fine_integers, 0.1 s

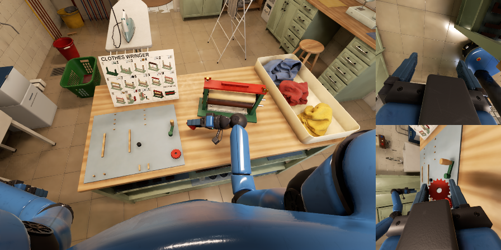R 510 -108 955, 39 80 -46, 21 -56 -80, 49. L 321 670 841, 0 0 -100, 0 -100 0, 94. Base. Head -10 58. Camera 99 -12 1617, 52 -9 -85, -17 -99 0
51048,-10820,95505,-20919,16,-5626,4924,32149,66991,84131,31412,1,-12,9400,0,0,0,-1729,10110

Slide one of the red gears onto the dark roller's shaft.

51062,-10810,95226,-20903,8,-5637,4093,32142,66996,83868,31415,1,-5,9400,4,-15,-4,-1742,10106
